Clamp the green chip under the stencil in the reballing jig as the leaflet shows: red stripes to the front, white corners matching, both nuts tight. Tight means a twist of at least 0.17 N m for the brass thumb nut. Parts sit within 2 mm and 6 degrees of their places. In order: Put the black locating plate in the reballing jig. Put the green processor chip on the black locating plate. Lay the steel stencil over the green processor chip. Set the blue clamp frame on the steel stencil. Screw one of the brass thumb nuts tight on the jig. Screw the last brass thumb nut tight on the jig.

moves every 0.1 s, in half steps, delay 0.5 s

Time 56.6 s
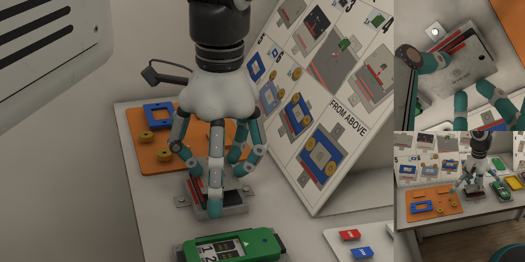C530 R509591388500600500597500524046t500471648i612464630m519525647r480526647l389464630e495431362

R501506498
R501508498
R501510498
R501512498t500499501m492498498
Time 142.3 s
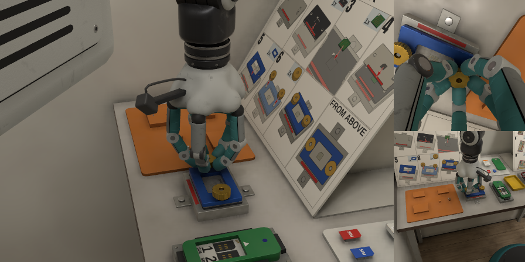C530 R505594396500600500544500590019t500483646i516494646m510514646r489514646l483494647e491435366

R499498497500602500500
R499498497500602500500
R500498496500600500500
R500498496500600500500
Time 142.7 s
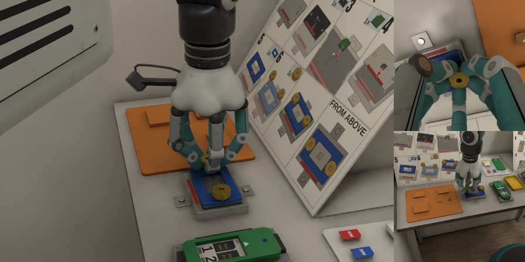C530 R505594396500600500590500543019t500483646i516494647m510514647r489514646l483494647e491435366

R499498497500602500500
R499498497500602500500
R499498497500602500500
R499498497500602500500
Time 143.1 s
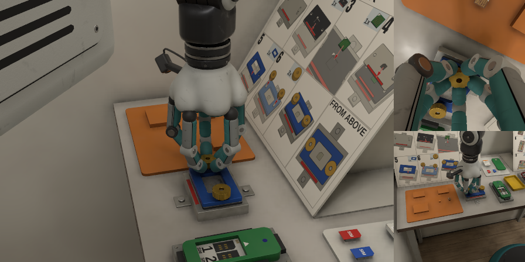C530 R505594396500600500591500459019t500483646i516494647m510514646r489514646l483494647e491435366

R499498497500602500500
R499498497500592500500
R499498497500554500500
R499498497500518500500
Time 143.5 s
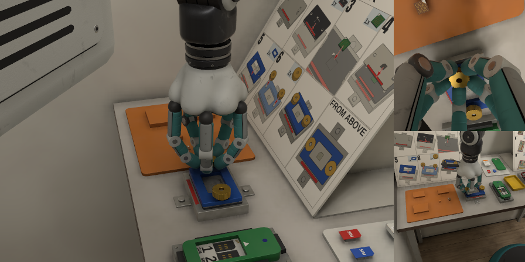C530 R505594396500600500536500407019t500483646i516494647m510514646r489514646l483494647e491435366

hold
hold
Rt500509496i488505494m493488493r506489494l513505493
R499498497500498500500t500503499i496501498m498496498r502497498l504501498
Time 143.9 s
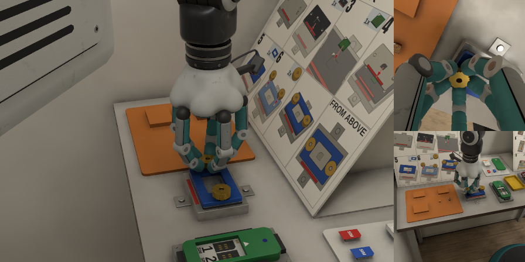C530 R505594396500600500475500403019t500483646i516494647m510514646r489514646l483494647e492435366

R499498497500494500500t500499500i501500500m500501500r500501500l499500500
R499498497500482500500
R499498497500450500500m500500499r499500500l499500500
R499500497500416500500t500500499i500500499m501500499r499501499
R501498498500400500500t500497499i502499499m502502499r498503499l497500499
R501498498500398500500i502498499m502502500r498503500
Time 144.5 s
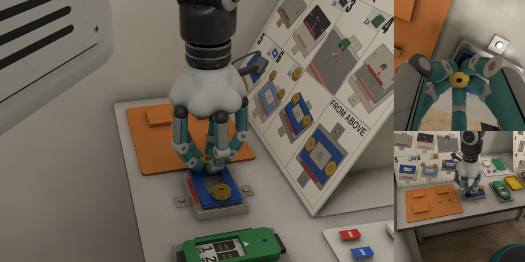C530 R505594396500600500475500403020t500482647i517494647m511514647r489515646l483494647e491435366

R501498498502398501500r499502501
R501498498502398501500i502499500
R501498498500398500500m501501500
R500498500500396500500i501501500
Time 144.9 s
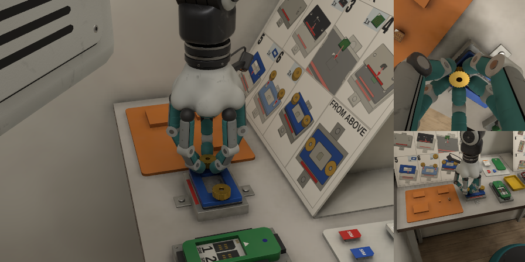C530 R505594396500600500521500402023t500480647i519494647m511516646r488515646l481493647e491435366

R500498500500398500500
R501498498500398500500t500500501
R499498497502398501500
R499500497502398501500
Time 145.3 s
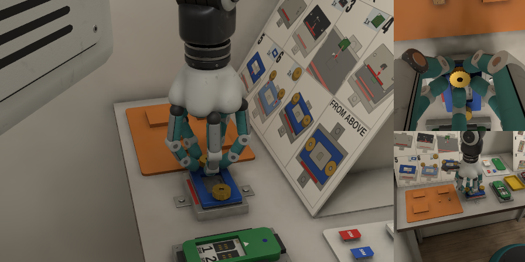C530 R505594396500600500583500445028t500477646i521492646m513518646r487518647l479493646e491435366

R501500498500398500500
R501498498500398500500
R501498498500396500500
R502498497500396500500
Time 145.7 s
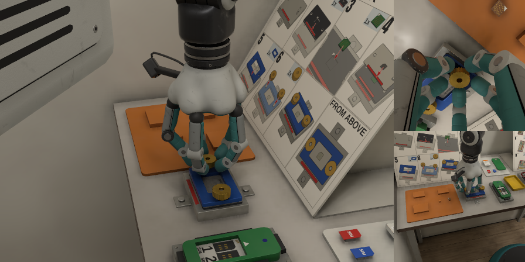C530 R505594396500600500598500520029t500477647i522493646m513518646r487518647l479493646e491435366

R501498498500398500500
R501498498500398500500
R501498498500398500500
R499498497500398500500
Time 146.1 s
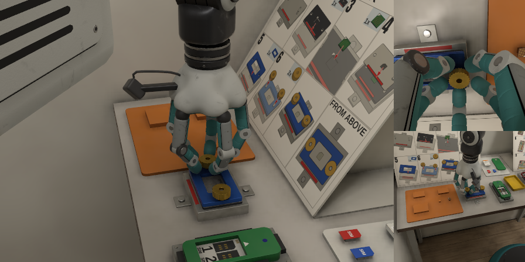C530 R505594396500600500564500577029t500477647i522493646m513518646r487518647l479493646e491435366

R499498497500398500500
R499498497502398501500
R501498498502398501500
R501500498501398498500
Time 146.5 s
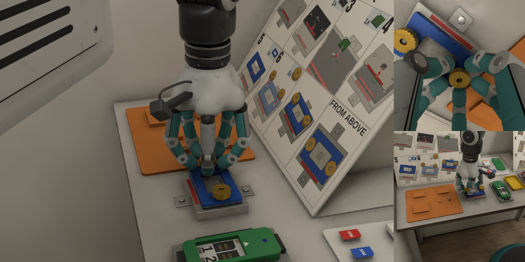C530 R505594396500600500481500598029t500477647i522493646m513518646r487518647l479493646e491435366

R501500498501398498500
R499498497500396500500
R501498498500398500500
R501498498500398500500
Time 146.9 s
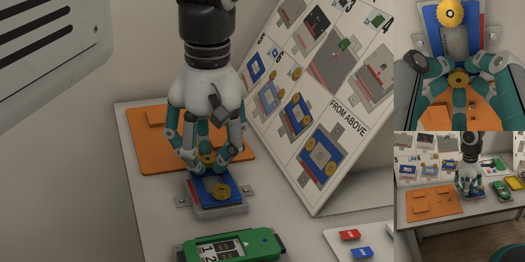C530 R505594396499600500418499557029t500477647i522493646m513518646r487518647l479493646e491435366

R501498498500398500500
R501498498500408500500
R501498498500444500500
hold
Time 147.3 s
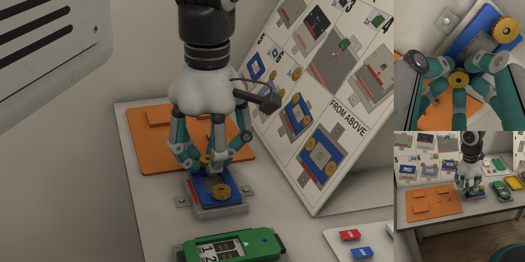C530 R505594396500600500402500482029t500477647i522493646m513518646r487518647l479493646e491435366

hold
Rt500501500l499499501
Rt500505500i497501501m498497501r502497500l503500501
R499498497502502501500t500506500i496501500m497496500r503496500l504501500
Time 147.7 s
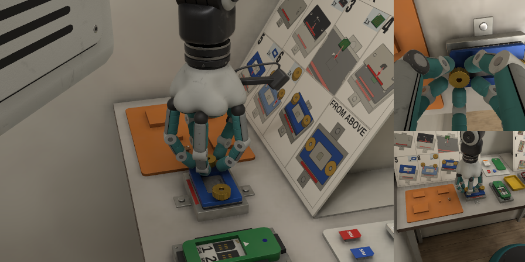C530 R505594396500600500436500423029t500477647i522493646m513518646r487518647l479493646e491435366

R499498497502506501500t500506500i495501500m497496500r503496500l505502500
R501498498500516500500t500501500i494501500m496495500r503496500l505502500
R501500498500550500500t500502499i499500500m499499500r501499500l501500500
R499500497500584500500t500508496i493503496m495494496r505493496l507502496
R499500497500600500500t500513493i487505491m491488491r508487491l514504491
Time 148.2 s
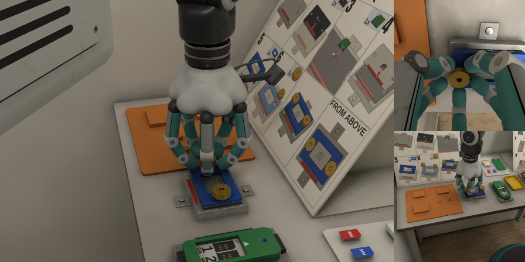C530 R505594396500600500438500421026t500480647i521494647m513517647r488517647l479493647e491435366

R501500498500602500500t500516491i482507488m488485488r511484488l518505488
R499498497500602500500t500515492i483506490m489486489r510484489l517505490
R499498497500602500500
R499498497500602500500
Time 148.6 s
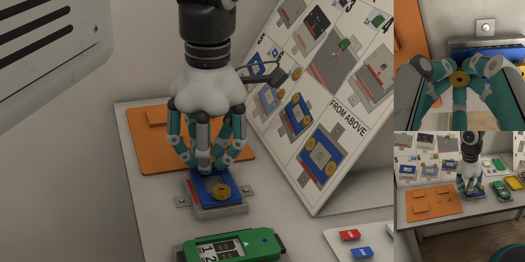C530 R505594396500600500419500441021t500481648i518494648m511515648r489515648l482494647e491435366

R499498497500602500500
R499498497500602500500
R499498497499602502500
R499498497499602502500
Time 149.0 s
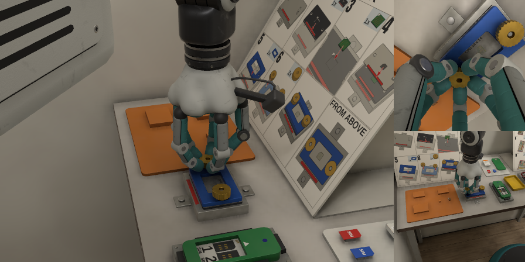C530 R505594396500600500401500514018t500483647i517494646m510514646r490514646l483494646e491435366

R499498497500602500500
R499498497500602500500
R499498497500602500500i485506491m491485490r509484489l516506490
R499498497500602500500
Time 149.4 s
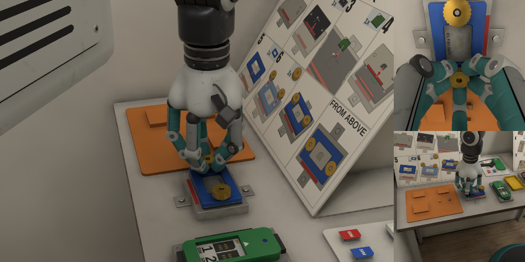C530 R505594396500600500439500579018t500483647i517494646m510514646r490514646l483494646e491435366

R499498497502602501500
R499498497502602501500
R499498497500602500500
R499498497500602500500
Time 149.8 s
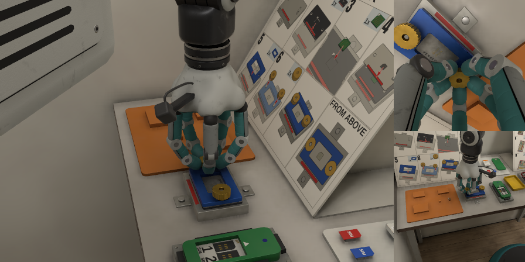C530 R505594396500600500512500599018t500483647i517494646m510514646r490514646l483494646e491435366

R499498497500602500500
R501498498500604500500
R501498498500604500500
R499498497500602500500
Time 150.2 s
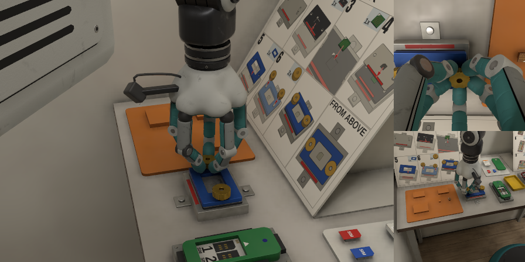C530 R505594396500600500578500563019t500483647i517495646m510514646r490514646l483495646e491435366

R499498497502602501500
R499498497502602501500
R499498497500602500500
R499498497500602500500i484505491r508482489l516505491
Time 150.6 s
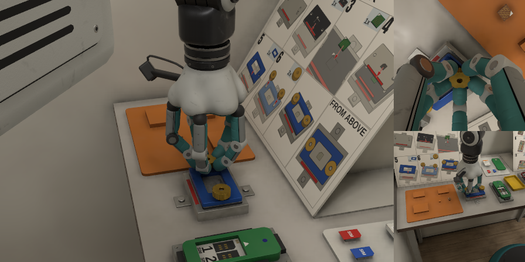C530 R505594396500600500600500499019t500483647i517495646m510514646r490514646l483495646e491435366

R499498497500602500500
R501498498500602500500
R499498497500592500500
R499498497500554500500
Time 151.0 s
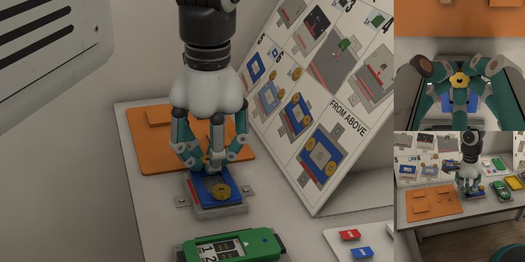C530 R505594396500600500564501423019t500483647i517495646m511514646r490514646l484495646e491435366

hold
R499498497500502500500
hold
hold
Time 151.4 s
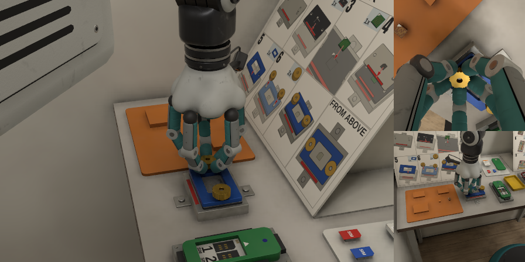C530 R505594396500600500492500400019t500483647i517495646m510514646r490514646l484494646e491435366

Rt500510495i488504494m493489493r506488493l511504494
R499498497500496500500t500503498i497501498m498497498r502496498l503501498
R499498497500492500500t500499500i501500500m500501500r499500500l499500500
R501498498500484500500r499501500
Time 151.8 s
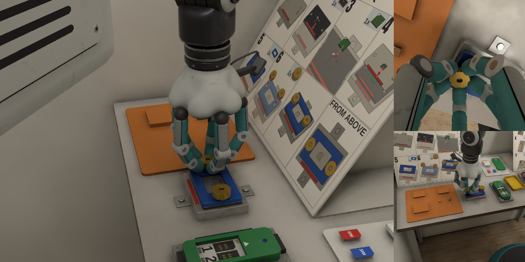C530 R505594396500600500477500403019t500483647i517495646m510514646r490514646l484494646e491435366

R501498498500452500500m501500500
R501498498500416500500t500500499i500500499m501500500r500501500l499500500
R501498498500400500500t500497499i503499499m503502499r498503499l497499499
R501498498500398500500t500497499i504498499m502503499
R501500498500398500500t500497500i503498500m501502500r499502500l498499500
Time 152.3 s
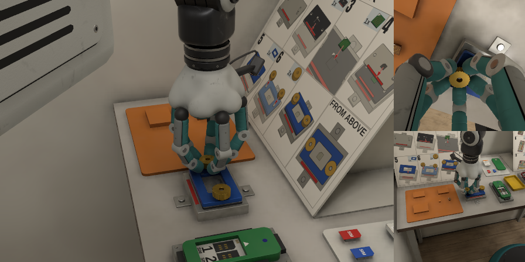C530 R505594396500600500483500401022t500481647i519494647m511516647r489515647l482494646e491435366

R501500498500398500500i501499501l499500501
R499498497500398500500i499500501
R499498497500398500500
R501498498500398500500
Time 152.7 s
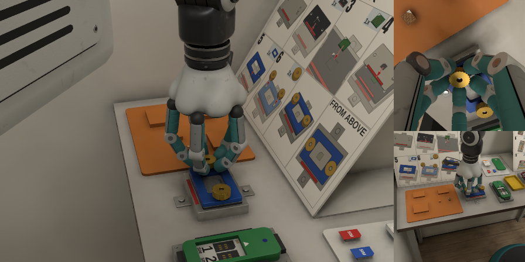C530 R505594396500600500542500409025t500479647i520494646m513517646r488517646l480493646e491435366

R501498498500398500500
R501498498500398500500
R501498498500398500500
R501498498500398500500
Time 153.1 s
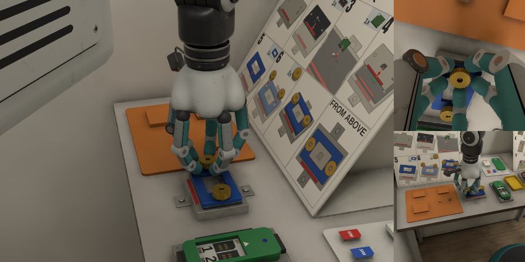C530 R505594396500600500597500474029t500477647i522493646m513518646r487518646l479493646e491435366

R501498498499398502500
R501498498499398502500
R501498498500398500500
R499500497500398500500
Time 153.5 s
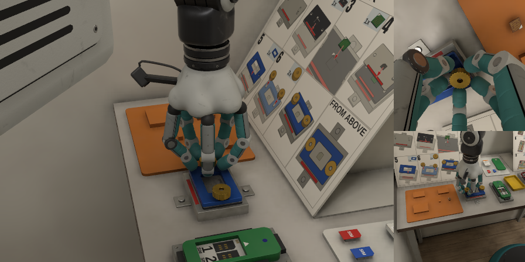C530 R505594396500600500587500549029t500477647i521493646m513518646r487518646l479493646e491435366

R499500497500398500500
R499498497500398500500
R501498498502398501500
R501498498502396501500
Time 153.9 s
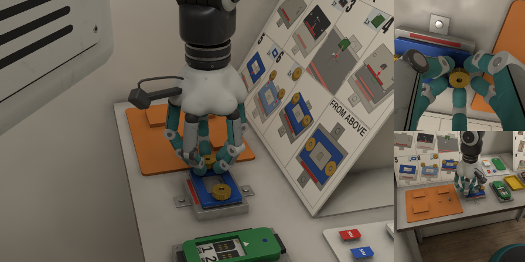C530 R505594396500600500527500596029t500477647i521493646m513518646r487518646l479493646e491435366

R501498498500396500500
R499498497500398500500
R499498497500398500500
R501498498501398498500
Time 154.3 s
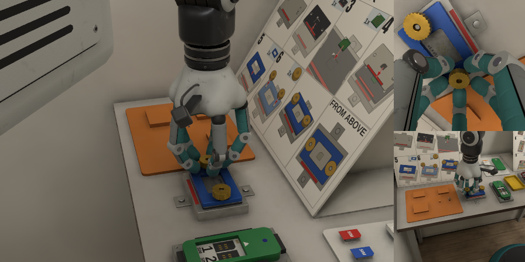C530 R505594396500600500452500588029t500477647i521493646m513518646r487518646l479493646e491435366

R501498498501398498500
R501498498500398500500
R501498498500398500500
R501500498500398500500
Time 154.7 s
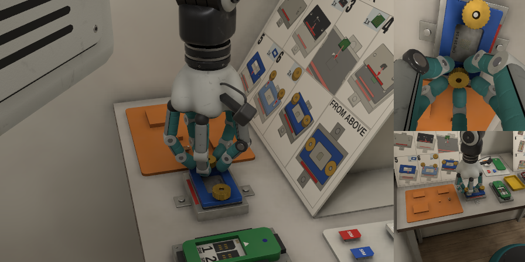C530 R505594396500600500404500528029t500477647i521493646m513518646r487518646l479493646e491435366

R499500497500408500500
R499498497502446501500
R501498498502482501500
R501498498500498500500
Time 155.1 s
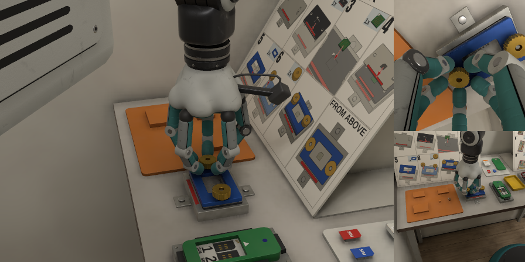C530 R505594396500600500412500453029t500477647i521493646m513518646r487518646l479493646e491435366

hold
hold
Rt500502500i498501500m499499500r501499500l502501500
R501498498500502500500t500505500i496502500m497496500r502496500l504502500
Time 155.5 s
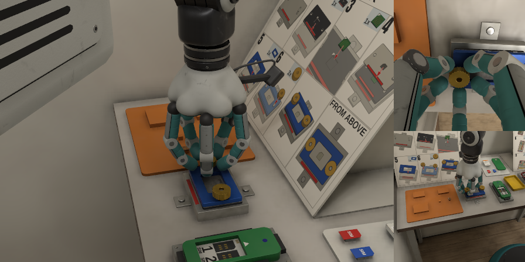C530 R505594396500600500440500420029t500477647i521493646m513518646r487518646l479493646e491435366

R501498498500506500500t500505500i496502500l505502500
R501498498500516500500t500505500i495501500m497496500r503496500l505501500
R499498497500550500500t500501500i499500500m500499500r503496500l501500500
R499500497500584500500t500504498i495502497m497496497r502496498l505501497
R499500497500600500500t500509495i488505493m492490493r506491493l512503493
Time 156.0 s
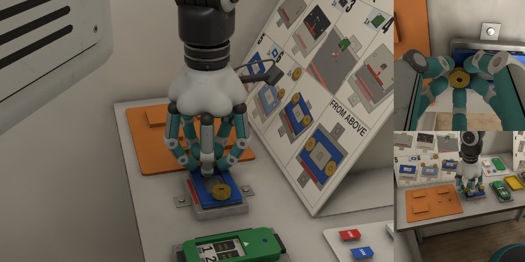C530 R505594396500600500440500420028t500478647i521493647m513518647r487518646l480493647e491435366

R502500497500604500500t500514492i482507489m489486489r509486489l518505489
R502498497500602500500i482507489m489486490r510486490l518505489
R499498497500602500500
R499498497500602500500
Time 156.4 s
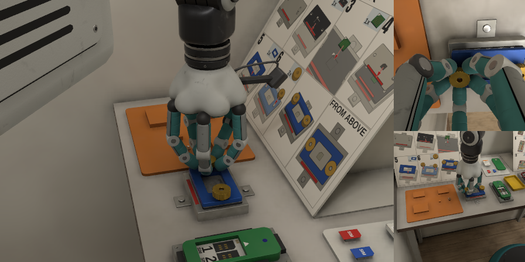C530 R505594396500600500421500439022t500481648i519494647m512515647r490515647l482495647e491435366

R499498497500602500500r509486490
R499498497500604500500
R499498497500604500500
R499498497500602500500
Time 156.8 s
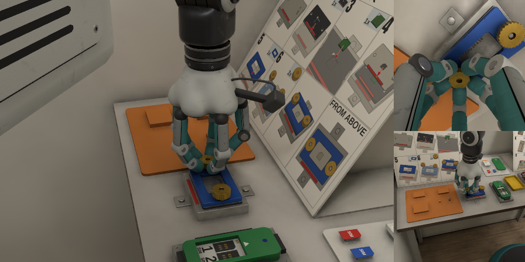C530 R505594396500600500401500512019t500483646i517494646m510514646r490514646l483495646e491435366

R499498497500602500500
R499498497502602501500
R499498497502602501500
R499498497500602500500i484507490m491485490r509485490
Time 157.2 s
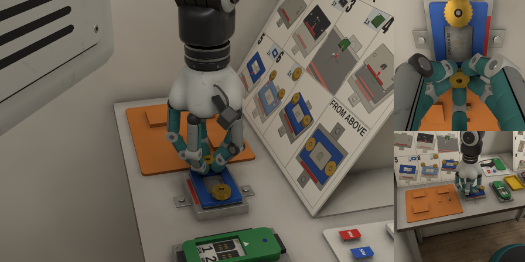C530 R505594396500600500431500572019t500483646i517494646m510514646r490514646l483495646e491435366

R499498497500602500500
R499498497500604500500
R499498497500604500500
R499498497502602501500
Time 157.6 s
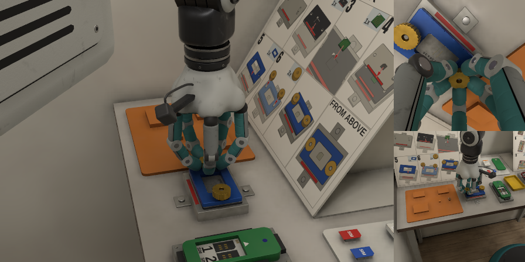C530 R505594396500600500511500599019t500483646i517494646m510515646r490514646l483495646e491435366

R499498497502602501500
R499498497500602500500
R499498497500602500500
R499498497500604500500
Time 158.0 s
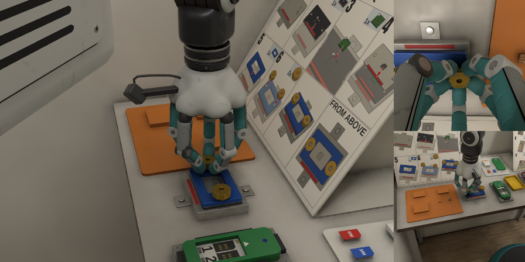C530 R505594396500600500578500562019t500483646i517495646m510515646r490514646l483495646e491435366

R499498497500604500500m492485491
R499498497500602500500
R499498497502602501500
R499498497502602501500
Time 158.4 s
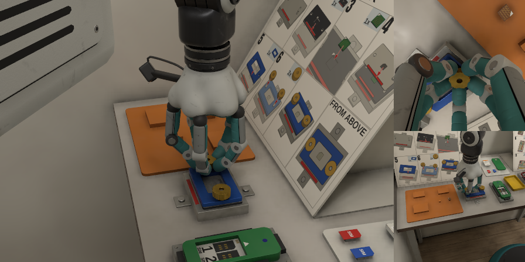C530 R505595396500600500600500490019t500483646i517495646m510515646r490514646l483495646e491435366

R501498498500604500500
R501498498500604500500
R499498497500592500500
R499498497500554500500
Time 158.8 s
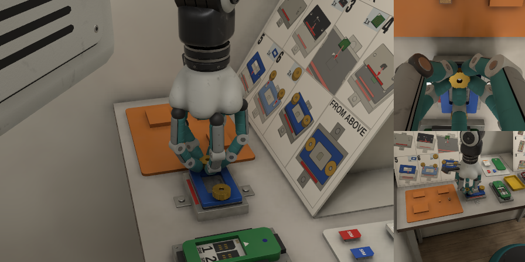C530 R505595396500600500564500423019t500483646i517495646m510514646r490514646l483495646e491435366

R499498497500518500500
hold
hold
Rt500509496i488505494m493489494r506489494l512504494
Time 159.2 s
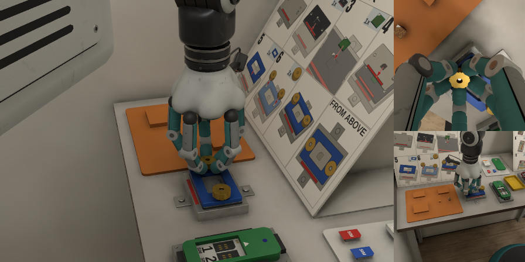C530 R505595396500600500492500400019t500483646i517495646m510514646r490514646l483495646e491435366

R499498497500498500500t500503498i496502498m498497498r502497498l504501498
R501498498500494500500t500499500i501500500m500501500r500501500l499500500
R501498498500484500500
R501498498500450500500m501500500r500501500
R499498497500416500500t500499500i501500500m501500500r500501500l500500499
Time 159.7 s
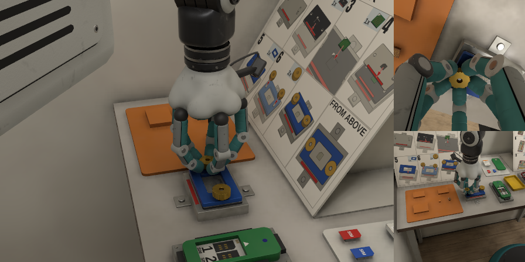C530 R505595396500600500476500403019t500482646i517494646m510514646r490514646l483495646e491435366

R501498498500400500500t500498499i502499499m502501499r498502499l498499499
R501498498500398500500t500498499
R501498498500398500500m501501500r499501500
R501498498500396500500
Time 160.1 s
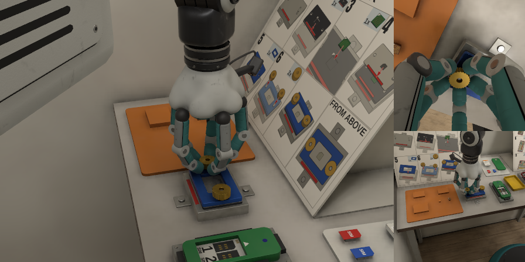C530 R505594396500600500495500400023t500480647i519494647m511516646r489515646l482494646e491435366

R501498498502396501500i501500501m501501501r500501501l499500501
R501500498499398502500t500499501
R501500498500398500500r499501501
R501498498500398500500m500501500
